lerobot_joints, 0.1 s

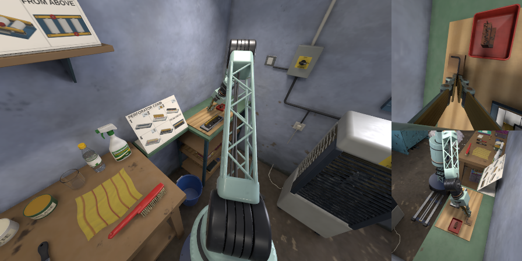R joints 59 60 73 -137 -39 -1, 701 -819 890, 50 0 -87, -87 0 -50, 3. Torso joints 162. Base. Camera 36 147 1600, 50 -57 -65, -75 -66 0
{"j1.pos": 58.5, "j2.pos": 60.4, "j3.pos": 72.7, "j4.pos": -136.9, "j5.pos": -38.6, "j6.pos": -1.2, "grip.pos": 2, "t1.pos": 161.6, "forward.pos": 0.0, "left.pos": 0.0, "turn_left.pos": 0.0}

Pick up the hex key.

{"j1.pos": 58.5, "j2.pos": 59.7, "j3.pos": 72.8, "j4.pos": -137.3, "j5.pos": -39.0, "j6.pos": -0.6, "grip.pos": 0, "t1.pos": 161.6, "forward.pos": 0.1, "left.pos": -0.1, "turn_left.pos": 0.0}
